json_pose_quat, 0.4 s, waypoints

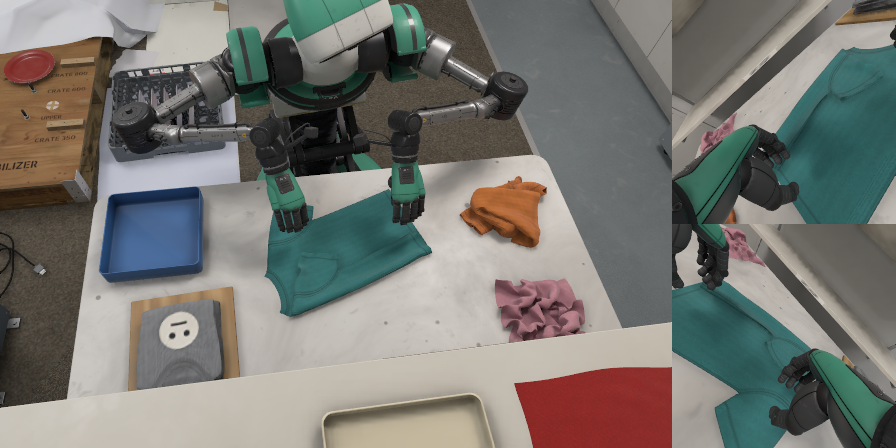R 502 -171 66, 0 0 -100, 98 19 0, 34, tips 15 22 124, 21 71 125, 4 72 125, -13 71 122, -27 75 109. L 541 72 60, 0 1 -100, -99 16 0, 34, tips 15 -22 125, 21 -71 125, 4 -72 126, -13 -71 122, -27 -75 109. Base. Camera 1168 -263 1093, -51 15 -85, 25 97 2
{"right": {"position": [0.502, -0.171, 0.066], "rotation": [0.002, 0.635, 0.773, -0.001], "gripper": 0.034, "thumb": [0.015, 0.022, 0.124], "index": [0.021, 0.071, 0.125], "middle": [0.004, 0.072, 0.125], "ring": [-0.013, 0.071, 0.122], "little": [-0.027, 0.075, 0.109]}, "left": {"position": [0.541, 0.072, 0.060], "rotation": [0.003, -0.650, 0.760, 0.002], "gripper": 0.034, "thumb": [0.015, -0.022, 0.125], "index": [0.021, -0.071, 0.125], "middle": [0.004, -0.072, 0.126], "ring": [-0.013, -0.071, 0.122], "little": [-0.027, -0.075, 0.109]}, "base": [0.000, 0.000, 0.000]}

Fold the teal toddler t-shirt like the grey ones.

{"right": {"position": [0.482, -0.180, 0.065], "rotation": [0.003, 0.538, 0.843, -0.002], "gripper": 0.015, "thumb": [0.016, 0.042, 0.119], "index": [0.021, 0.061, 0.123], "middle": [0.004, 0.066, 0.123], "ring": [-0.013, 0.070, 0.122], "little": [-0.027, 0.072, 0.109]}, "left": {"position": [0.513, 0.067, 0.060], "rotation": [0.000, -0.535, 0.845, 0.005], "gripper": 0.027, "thumb": [0.015, -0.024, 0.124], "index": [0.021, -0.069, 0.126], "middle": [0.004, -0.069, 0.124], "ring": [-0.013, -0.070, 0.122], "little": [-0.027, -0.073, 0.109]}}
